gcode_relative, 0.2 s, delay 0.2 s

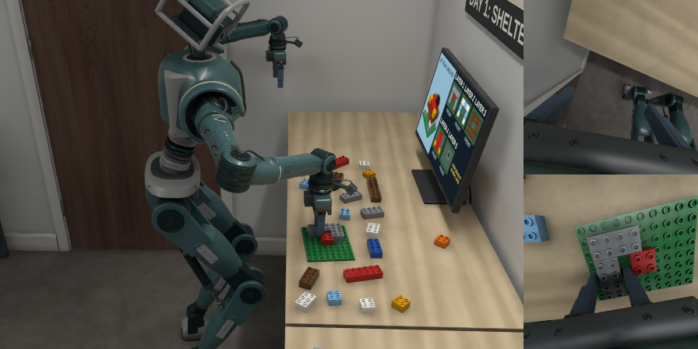R 331 -378 26, 0 -1 -100, -8 -100 1, 39. L 332 398 202, 1 0 -100, 0 -100 0, 110. Base. Camera 3 -1720 934, 11 87 -47, 99 -13 -1

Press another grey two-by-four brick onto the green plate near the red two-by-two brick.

T1 G91 G1 X18.3 Y22.7 Z16.0 A0.0 B0.0 C1.7 S38.6
